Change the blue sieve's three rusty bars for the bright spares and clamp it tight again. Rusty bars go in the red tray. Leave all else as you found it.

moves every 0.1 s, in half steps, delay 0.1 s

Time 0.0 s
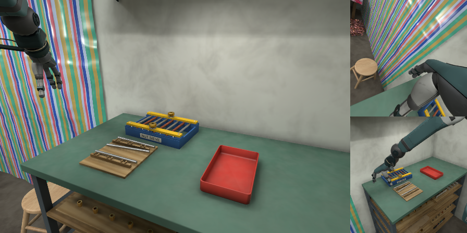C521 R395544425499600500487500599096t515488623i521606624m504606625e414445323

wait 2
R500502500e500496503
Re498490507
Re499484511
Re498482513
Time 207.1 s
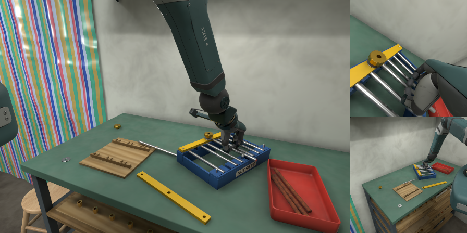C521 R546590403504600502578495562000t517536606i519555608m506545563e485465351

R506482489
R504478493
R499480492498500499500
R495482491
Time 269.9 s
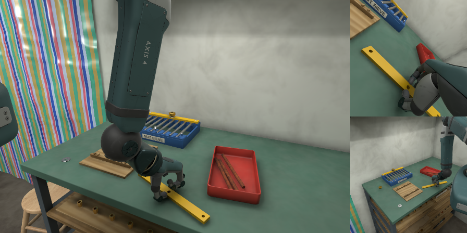C521 R496599362509600497573495568008t518529607i518561608m506544570e484461350

R500484500
Rm500500497
hold
Rm500500497
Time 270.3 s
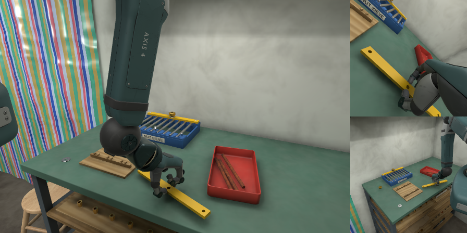C521 R496596362510600497573495568008t518529607i519561608m506544567e484458349

R499494502
R499470502
R500440503m500501498
R499418504
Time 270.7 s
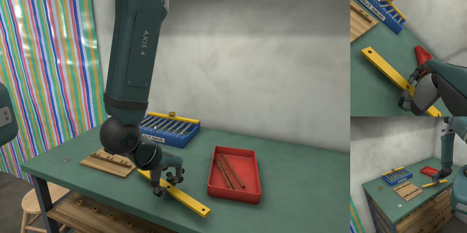C521 R496594363510600498573495568008t518529608i519561608m506544564e483456349

R497412513502498501500
R492426538500492503500
R488446565500486503500
R485470591502484504500
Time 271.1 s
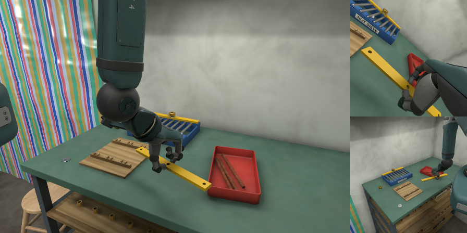C521 R496578366509600498571495570009t518529608i519561608m506545562e474439345

R482488604502482504500
R478496611502482504500
R477498613502484504500
R475498615503486505500
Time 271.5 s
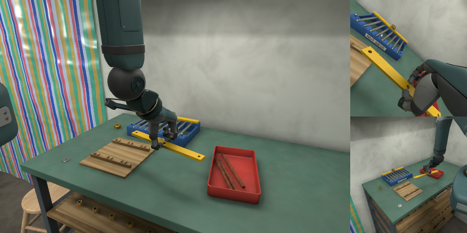C521 R492575386506600500562496578009t518529608i519562608m506545562e465436351

R477498616502486507500
R477498616501486506500
R477498616502488504500
R477498616503490505500
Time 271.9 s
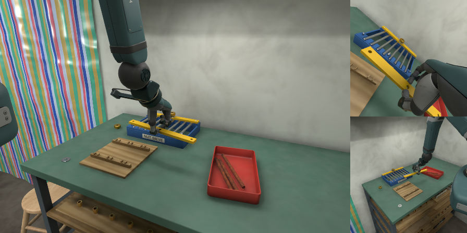C521 R488575409502600500554498584009t518529608i519562608m506545562e459439359

R477500613502492504500
R478504611502492504500
R480512603502494504500
R485532571502496504500
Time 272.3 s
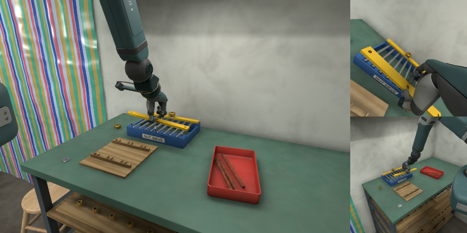C521 R484575432499600501548499588009t518529608i519562608m506545562e454445367

R492548532502498501500
R496538507
R500516500
hold
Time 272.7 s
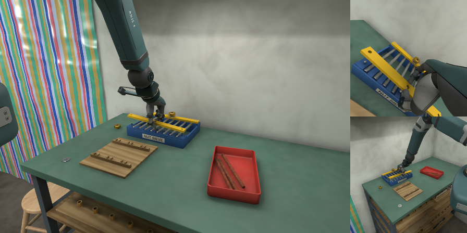C521 R482583442497600501546500589009t518529608i519562608m506545562e454455372

Rt500520488i503481488
hold
R498502499
R498508499
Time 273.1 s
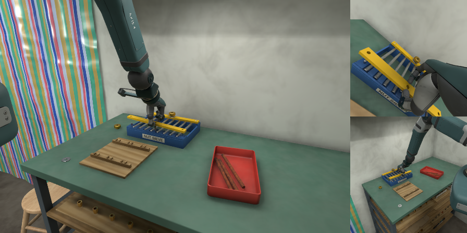C521 R482583442497600502546499589008t517530607i519562609m506545562e454455372

R498510499
R498510499
R498510499
R500508500
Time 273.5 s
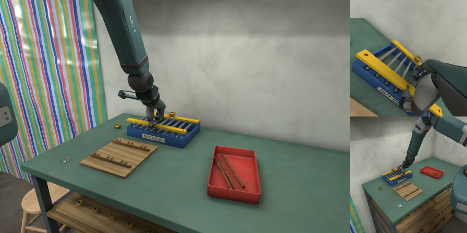C521 R482585441497600502546500589008t517530607i519562609m506545562e454457373

R502504501
hold
R500502500
hold
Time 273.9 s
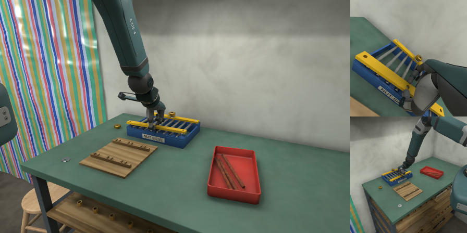C521 R482586441498600502546499589008t517530607i519562609m506545562e454458373

R500502500502502501500
R498500499509510505500t503519488i503480487
R500500497516518508500
R500500497513516506500
hold
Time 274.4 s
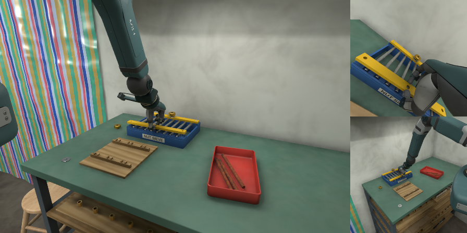C521 R481586441495600508552496585008t516530607i518562609m506545562e454458373

R500498500502502501500
hold
hold
R501504498
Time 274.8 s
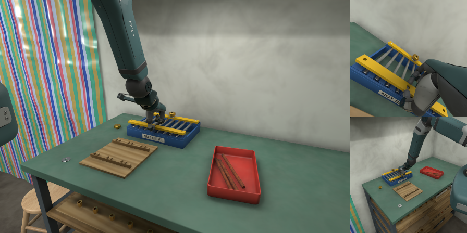C521 R481586442494599511555494584008t516530607i518562609m506545562e454458373

R501508498
R501512498
R501510498
hold
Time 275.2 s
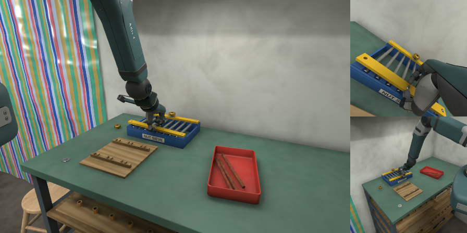C521 R481588441494599511555494584008t516530607i518562609m506545562e455459374

hold
hold
R503502500t502510495i502489495
Rt500499500i500499500
Rt500498500i500502500
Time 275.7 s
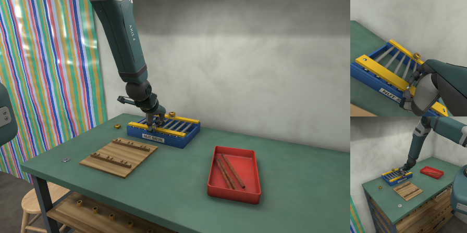C521 R481589441494599511555494584008t516530608i518562609m506545562e455460374

Rt499496500i499505500
Rt499490499i499511499m500499503
Rt500490499m500499506
Rt501496499i499505499m500500507
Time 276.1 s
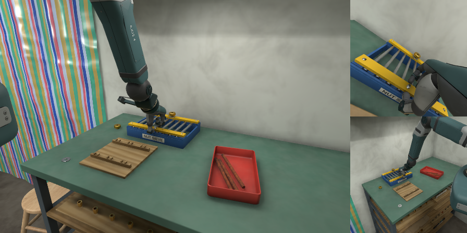C521 R481589441494599511555494583019t515523607i517570609m506544564e455460374

Rt501501500i500500499m500500506
R500484500m500500506
R500458500
R495434496t501501500
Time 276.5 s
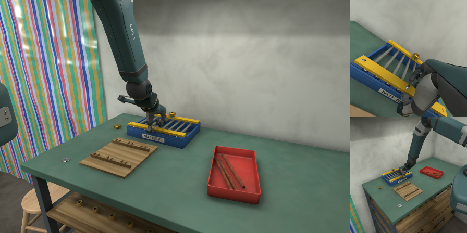C521 R481587441494599511555494583021t516522607i517572608m506543572e455459374

R486420491498498499500m500500501
R470426486498494499500
R446446474497488497500
R427468463495484496500t500498500i500502500
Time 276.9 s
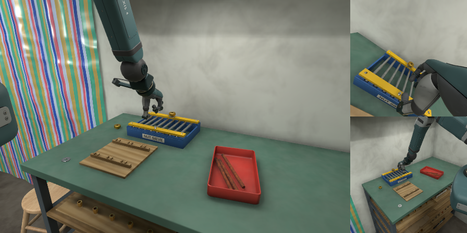C521 R476571438495599510551494586020t517522607i517572608m506543574e450444368

R412486456495480496500
R403498451494478495500
R399502450493476496500
R399500450495476496500
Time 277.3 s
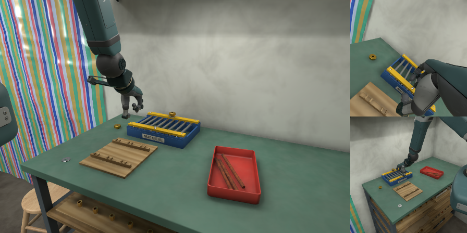C521 R460570429497600507539495592023t517521607i517574608m506543574e444438366

R396500450495474496500
R396500450495472496500
R397500452494472495500
R399502450495470496500
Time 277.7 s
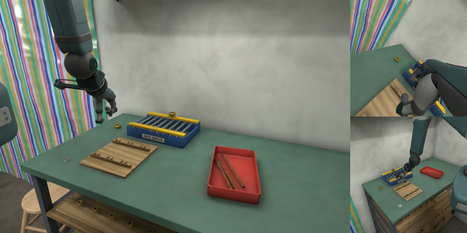C521 R439569419499600503521497598023t517521607i517574608m506543574e434433365

R399504450495470496500
R405522455495470496500
R421550463497474497500
R447572477498484499500
